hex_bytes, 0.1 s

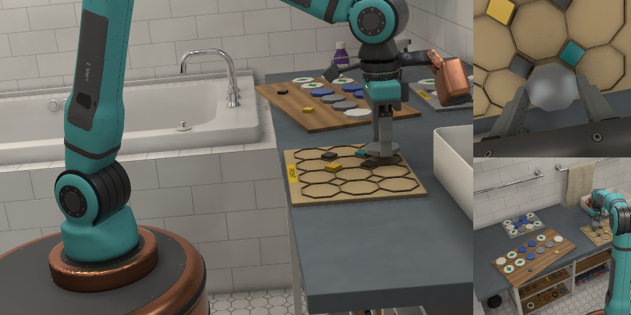R 225 377 1129, 0 100 0, 2 0 100, 57. Camera 415, -3 32 95, 100 9 0

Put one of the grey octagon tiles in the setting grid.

8027FE83E800800800929
